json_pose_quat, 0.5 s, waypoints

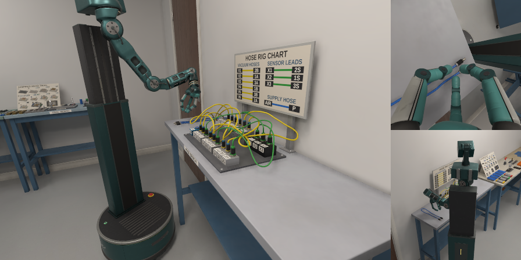R 285 301 976, -18 -46 -87, -98 -4 22, 19, tips 0 -17 152, 15 9 153, -15 9 153. Base. Camera 1156 -603 1230, -63 71 -30, 76 65 -6
{"arm": {"position": [0.285, 0.301, 0.976], "rotation": [0.236, 0.714, -0.653, 0.092], "gripper": 0.019, "thumb": [0.000, -0.017, 0.152], "index": [0.015, 0.009, 0.153], "middle": [-0.015, 0.009, 0.153]}, "base": [0.000, 0.000, 0.000]}

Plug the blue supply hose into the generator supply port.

{"arm": {"position": [0.272, 0.311, 0.945], "rotation": [0.310, 0.669, -0.671, 0.083], "gripper": 0.018}}
